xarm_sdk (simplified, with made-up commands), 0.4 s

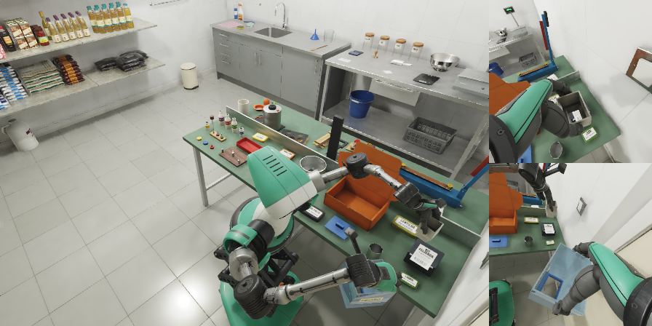R 511 -144 1248, -21 20 -96, 71 70 0, 96, tips 16 -20 119, 21 112 121, 4 110 124, -12 110 120, -28 105 102. L 615 255 1170, 41 -10 -91, -24 -97 0, 60, tips 15 -8 125, 24 -83 125, 6 -84 125, -10 -43 56, -22 -42 51. Base. Camera 514 -715 2076, -49 59 -63, 79 62 -3
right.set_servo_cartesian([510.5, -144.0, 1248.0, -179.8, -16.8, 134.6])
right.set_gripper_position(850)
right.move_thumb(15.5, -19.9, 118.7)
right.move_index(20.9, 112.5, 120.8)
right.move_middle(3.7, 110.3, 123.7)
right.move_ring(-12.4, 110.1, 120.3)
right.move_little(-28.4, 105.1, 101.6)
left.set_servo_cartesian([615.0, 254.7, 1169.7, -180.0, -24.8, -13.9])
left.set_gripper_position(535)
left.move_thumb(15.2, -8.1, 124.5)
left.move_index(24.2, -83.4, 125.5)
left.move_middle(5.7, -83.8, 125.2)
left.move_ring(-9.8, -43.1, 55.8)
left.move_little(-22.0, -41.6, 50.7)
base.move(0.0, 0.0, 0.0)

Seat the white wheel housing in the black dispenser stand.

right.set_servo_cartesian([509.4, -143.9, 1249.1, -179.8, -16.8, 134.6])
right.move_thumb(12.2, -11.7, 120.8)
right.move_index(20.8, 103.2, 124.1)
right.move_middle(4.7, 101.9, 124.8)
right.move_ring(-11.4, 102.1, 122.3)
right.move_little(-28.4, 103.1, 102.6)
left.set_servo_cartesian([614.2, 254.8, 1170.3, -180.0, -24.9, -13.9])
left.set_gripper_position(404)
left.move_thumb(18.2, -35.1, 120.5)
left.move_index(23.2, -70.2, 124.4)
left.move_middle(5.4, -72.7, 123.1)
left.move_ring(-9.9, -43.3, 55.8)
left.move_little(-21.7, -41.6, 50.6)
base.move(-47.0, -19.1, -1.7)
